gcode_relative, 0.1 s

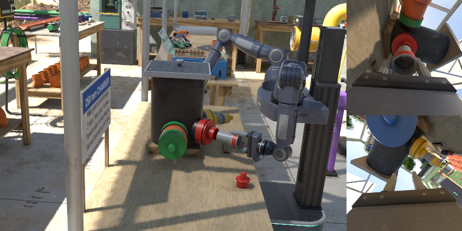R 506 -45 866, 0 100 0, -77 0 -64, 43. L 339 446 773, 86 -51 1, 9 16 98, 61. Base. Camera 535 2188 1420, 4 -95 -30, -100 -6 4

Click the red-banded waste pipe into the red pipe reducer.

T2 G91 G1 X0.1 Y-0.7 Z0.4 A0.0 B0.0 C0.0 S51.5
